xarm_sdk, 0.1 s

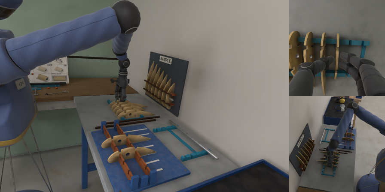R 671 198 59, -1 4 -100, -17 99 4, 15, tips 0 -20 176, 15 19 178, -15 18 178. Base. Camera 439 -945 497, 32 89 -32, 95 -30 11
arm.set_servo_cartesian([671.1, 198.1, 59.0, 177.6, -0.3, -170.4])
arm.set_gripper_position(86)
arm.move_thumb(0.0, -19.5, 176.3)
arm.move_index(15.2, 18.6, 178.1)
arm.move_middle(-15.2, 18.4, 178.0)
base.move(0.0, 0.0, 0.0)

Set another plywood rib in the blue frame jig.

arm.set_servo_cartesian([671.1, 197.9, 59.0, 177.7, -0.3, -170.4])
arm.set_gripper_position(79)
arm.move_thumb(0.0, -17.6, 176.3)
arm.move_index(15.2, 16.1, 178.0)
arm.move_middle(-15.2, 15.9, 177.9)
base.move(-0.1, 0.0, 0.0)
